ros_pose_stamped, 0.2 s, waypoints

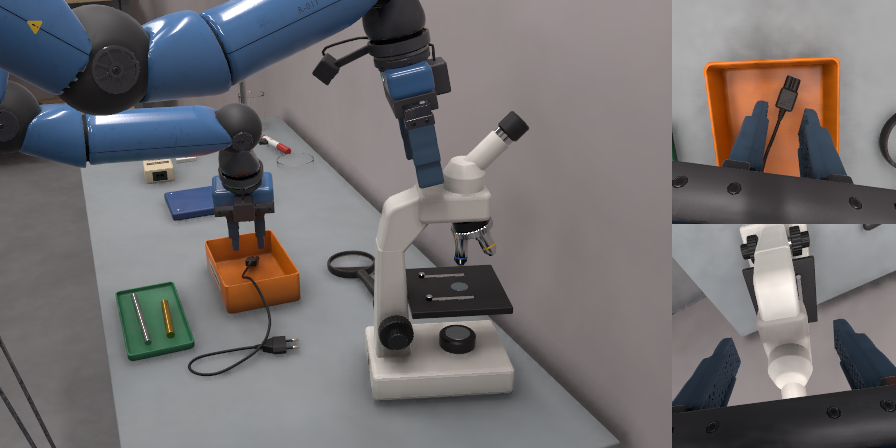R 657 56 1102, 20 -1 -98, 3 100 0, 88. L 426 380 864, 0 30 -95, 100 2 0, 31. Base. Camera 487 -797 1411, 7 91 -41, 100 -9 -3
right_pose: {position: {x: 0.6568, y: 0.0562, z: 1.1024}, orientation: {x: 0.014, y: 0.995, z: -0.002, w: 0.101}}
right_gripper: {position: 0.0880}
left_pose: {position: {x: 0.4263, y: 0.3800, z: 0.8645}, orientation: {x: -0.692, y: -0.706, z: -0.106, w: 0.106}}
left_gripper: {position: 0.0308}
base: {forward: 0.0000, left: 0.0000, turn_left: 0.000}

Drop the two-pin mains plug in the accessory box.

right_pose: {position: {x: 0.6563, y: 0.0558, z: 1.1027}, orientation: {x: 0.014, y: 0.995, z: -0.001, w: 0.101}}
left_pose: {position: {x: 0.4231, y: 0.3606, z: 0.8967}, orientation: {x: -0.661, y: -0.736, z: -0.102, w: 0.104}}
left_gripper: {position: 0.0598}
base: {forward: -0.0001, left: 0.0000, turn_left: 0.000}
